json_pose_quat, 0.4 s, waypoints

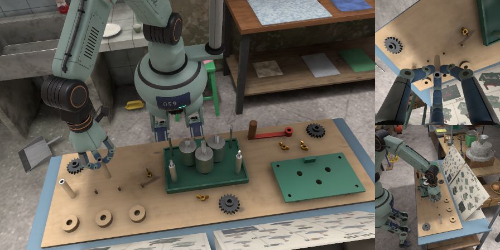R 459 -227 157, 2 0 -100, 84 55 1, 12, tips 0 -14 146, 12 7 146, -12 7 146. Base. Camera 954 20 795, -68 2 -74, 11 99 -8
{"arm": {"position": [0.459, -0.227, 0.157], "rotation": [0.007, 0.476, 0.879, 0.004], "gripper": 0.012, "thumb": [0.000, -0.014, 0.146], "index": [0.012, 0.007, 0.146], "middle": [-0.012, 0.007, 0.146]}, "base": [0.000, 0.000, 0.000]}

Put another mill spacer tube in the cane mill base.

{"arm": {"position": [0.415, -0.103, 0.218], "rotation": [0.004, 0.435, 0.900, 0.006], "gripper": 0.000, "thumb": [0.000, -0.007, 0.143], "index": [0.002, 0.001, 0.141], "middle": [-0.001, 0.000, 0.140]}}
